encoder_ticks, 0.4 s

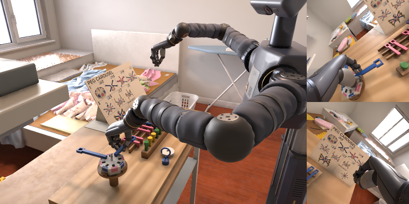R joints 118 67 -104 118 65 -73 63, 546 -305 1147, 14 -2 -99, 98 -16 14, 0, tips 14 39 123, 21 48 125, 4 50 125, -12 51 122, -28 53 109. L joints 92 59 -102 107 62 -49 45, 577 236 984, 3 -2 -100, -96 27 -3, 8, tips 15 -36 124, 24 -58 125, 6 -59 125, -10 -43 56, -22 -42 51. Torso joints 728. Base. Camera 328 914 1486, 17 -89 -41, -98 -19 0
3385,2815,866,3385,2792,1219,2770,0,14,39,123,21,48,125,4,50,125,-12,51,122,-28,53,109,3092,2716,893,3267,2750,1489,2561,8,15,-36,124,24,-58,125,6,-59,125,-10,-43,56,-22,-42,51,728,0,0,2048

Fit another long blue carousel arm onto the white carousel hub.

3385,2814,866,3385,2792,1219,2770,0,14,42,122,21,50,125,4,50,125,-12,52,122,-28,53,109,3086,2717,892,3267,2742,1495,2564,0,16,-47,120,23,-53,123,6,-53,123,-10,-43,56,-22,-42,51,728,0,0,2048
